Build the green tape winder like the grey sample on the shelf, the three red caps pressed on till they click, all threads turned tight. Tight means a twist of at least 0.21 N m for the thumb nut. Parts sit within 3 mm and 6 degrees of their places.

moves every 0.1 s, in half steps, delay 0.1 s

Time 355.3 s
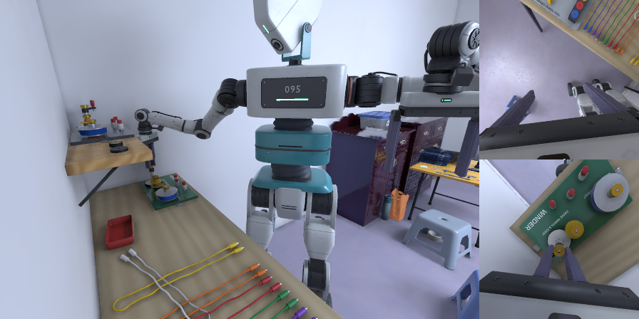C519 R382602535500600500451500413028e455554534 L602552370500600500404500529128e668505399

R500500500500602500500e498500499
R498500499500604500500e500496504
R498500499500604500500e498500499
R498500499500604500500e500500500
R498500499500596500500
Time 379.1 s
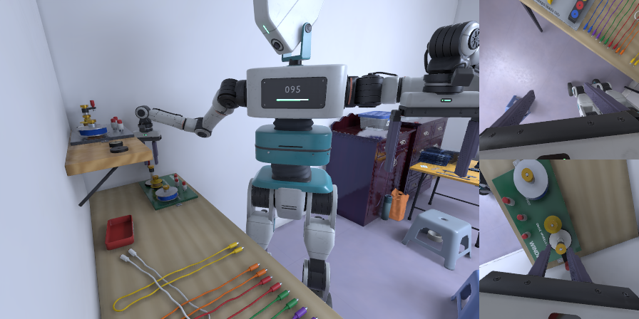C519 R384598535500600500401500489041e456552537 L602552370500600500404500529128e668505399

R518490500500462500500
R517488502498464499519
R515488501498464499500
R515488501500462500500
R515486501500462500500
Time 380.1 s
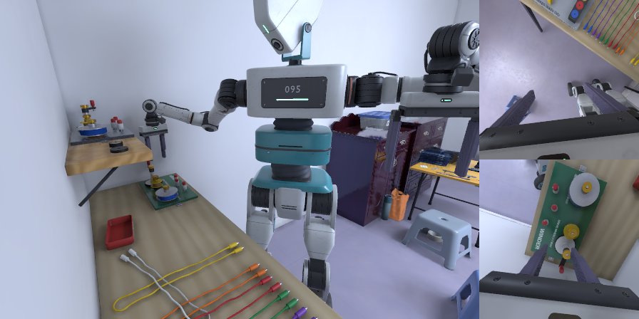C519 R392591535500600500430500428060e464547544 L602552370500600500404500529128e668505399

R513486500500466500500
R512488499498470499500
R509492500500478500500
R506496501500486500500
hold
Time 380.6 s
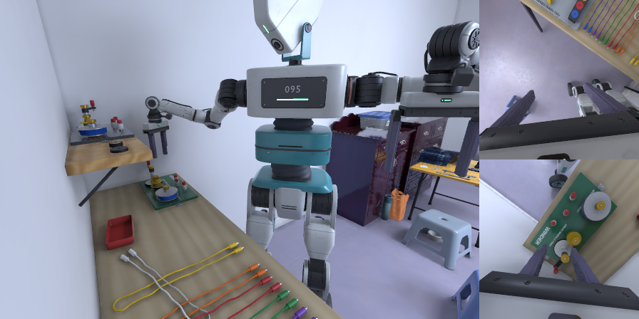C519 R396588535500600500454500411060e466544547 L602552370500600500404500529128e668505399

hold
R500500500500500500500
hold
hold
hold
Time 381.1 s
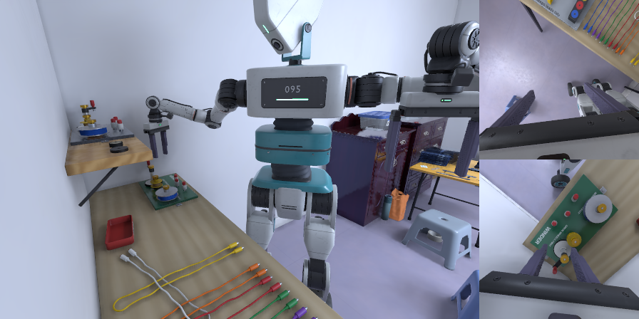C519 R396588535500600500457500410060e467544547 L602552370500600500404500529128e668505399

hold
hold
hold
hold
hold
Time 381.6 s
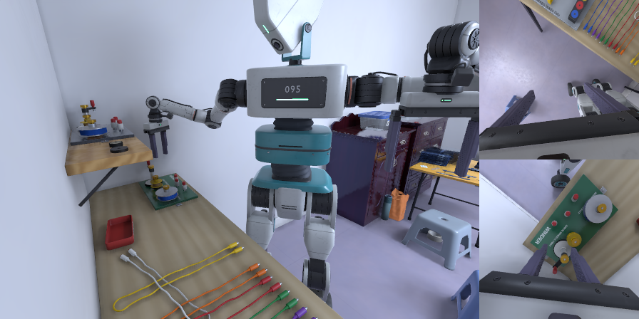C519 R396588535500600500457500410060e467544547 L602552370500600500404500529128e668505399

done
